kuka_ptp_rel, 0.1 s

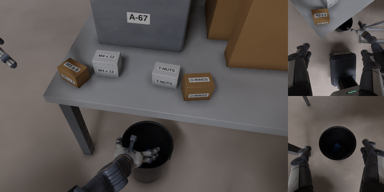R joints -8 63 114 36 -20 45, 683 -30 433, 67 30 -68, 40 -91 0, 126, tips 0 -75 145, 12 74 146, -12 74 147. L joints 20 117 44 18 -105 72, 504 262 825, 27 -21 -94, -9 -98 20, 126, tips 0 75 145, 12 -74 147, -12 -74 147. Torso joints 336. Camera 433 -297 1193, 45 43 -78, 69 -73 0

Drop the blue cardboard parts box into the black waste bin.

END
